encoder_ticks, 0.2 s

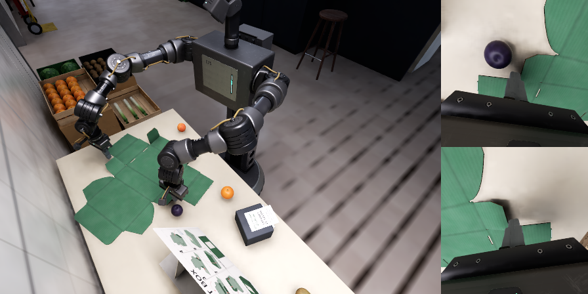R joints 96 13 -127 48 -63 33 -59, 676 -251 40, -2 11 -99, 15 -98 -11, 0. L joints 100 17 -121 77 -59 18 -19, 613 172 42, 1 -10 -99, 15 -98 10, 0. Torso joints 694. Base. Camera 849 628 921, -50 -43 -75, -66 75 1
3144,2200,608,2589,1326,2426,1379,0,3191,2241,671,2926,1376,2250,1835,0,694,0,0,2048

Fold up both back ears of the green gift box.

3106,2212,616,2548,1365,2474,1355,0,3151,2289,692,2944,1440,2225,1818,0,695,0,0,2048
